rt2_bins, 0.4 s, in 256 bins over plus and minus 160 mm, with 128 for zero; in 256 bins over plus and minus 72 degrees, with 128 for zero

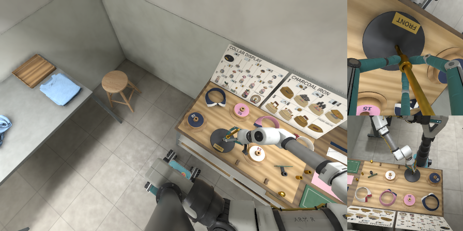R 426 -130 119, 3 30 -95, 6 95 30, 18, tips 0 -15 198, 11 8 199, -14 9 199. Base. Camera 62 24 1037, 29 21 -93, 58 -82 -1

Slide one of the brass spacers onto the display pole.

0 128 128 90 128 128 128 250 128 128 128 128 127 128 128 128 128 128 128 128
